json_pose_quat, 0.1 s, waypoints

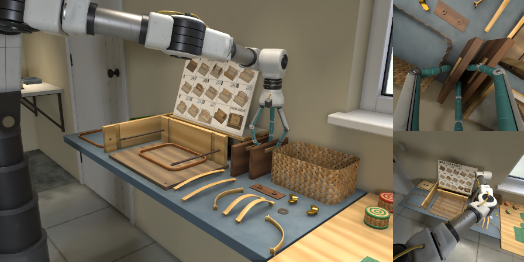R 674 -502 93, 0 0 -100, 10 99 0, 46, tips 0 -30 199, 26 14 199, -25 15 199. Base. Camera -317 -1084 483, 70 65 -28, 68 -73 0
{"arm": {"position": [0.674, -0.502, 0.093], "rotation": [0.001, 0.052, 0.999, 0.000], "gripper": 0.046, "thumb": [0.000, -0.030, 0.199], "index": [0.026, 0.014, 0.199], "middle": [-0.025, 0.015, 0.199]}, "base": [0.000, 0.000, 0.000]}

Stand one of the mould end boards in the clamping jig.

{"arm": {"rotation": [0.001, 0.058, 0.998, -0.001], "gripper": 0.037, "thumb": [0.000, -0.026, 0.199], "index": [0.022, 0.012, 0.199], "middle": [-0.021, 0.013, 0.199]}, "base": [0.000, -0.001, 0.000]}
